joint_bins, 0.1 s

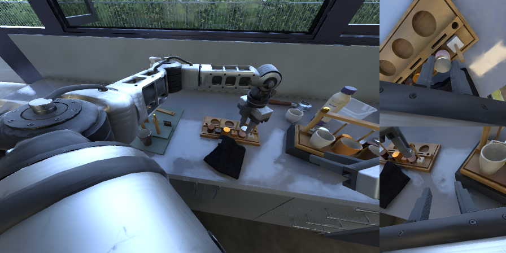R joints 101 46 -118 108 -86 14 -4, 502 -53 123, 40 71 -58, 87 -49 0, 41. L joints 80 36 -82 85 -99 90 27, 508 175 69, 1 -1 -100, -37 -93 0, 28. Torso joints 414. Base. Head 48 45. Camera 95 60 439, 48 52 -71, 74 -67 0

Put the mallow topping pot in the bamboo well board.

128 128 128 128 128 128 128 95 128 128 127 128 127 127 128 37 128 128 128 128 128 128
